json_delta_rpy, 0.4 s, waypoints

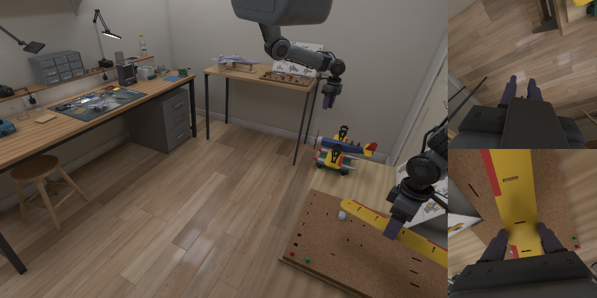R 125 -500 976, 0 0 -100, -95 -32 0, 65. L 533 199 990, 0 0 -100, -100 -5 0, 26. Base. Camera -507 -730 1534, 35 76 -55, 91 -41 1

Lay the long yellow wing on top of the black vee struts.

{"right": {"position": {"x": 72.1, "y": 125.6, "z": 27.0}, "rotation": {"roll": 0.2, "pitch": -0.1, "yaw": -20.5}, "grip": 0.58}, "left": {"position": {"x": -0.1, "y": -0.1, "z": 0.0}}, "base": {"forward": -0.1, "left": -0.1, "turn_left": 0.0}}
